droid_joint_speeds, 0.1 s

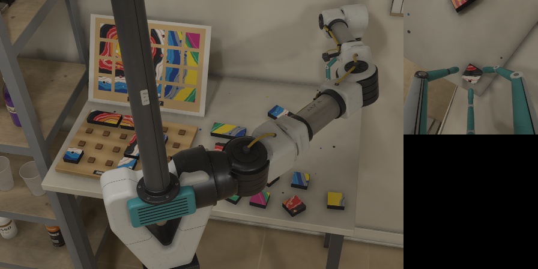R joints 101 69 -109 60 98 -81 17, 536 -711 49, 0 0 -100, 89 -45 0, 67, tips 0 -41 200, 34 20 199, -35 20 200. Torso joints 334. Base. Camera -806 59 1356, 70 -15 -70, -26 -96 -6

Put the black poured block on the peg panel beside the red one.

[-0.01, -0.01, 0.00, -0.01, 0.00, 0.00, 0.00, 0.61, 0.000, 0.000, 0.000, 0.000, 0.000, 0.000, 0.000, 0.000, 0.000, 0.000, 0.000, 0.000, 0.00]
